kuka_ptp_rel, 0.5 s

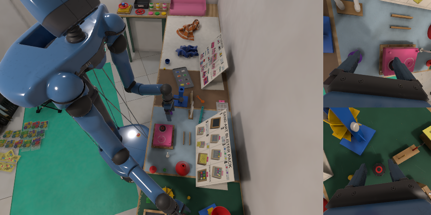R joints 28 25 70 11 -61 162, 658 -476 58, 56 -12 -82, -21 -98 0, 62. L joints -13 -3 123 8 -105 -163, 437 110 106, 21 -20 -96, 0 -98 20, 94. Torso joints 694. Base. Camera 571 -525 1191, -17 52 -84, 96 26 -3

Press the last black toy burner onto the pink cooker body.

R: PTP_REL {A1 0.10, A2 0.61, A3 -4.76, A4 0.75, A5 3.87, A6 -1.42}
L: PTP_REL {A1 -0.05, A2 0.06, A3 -0.07, A4 -0.03, A5 0.00, A6 0.04}
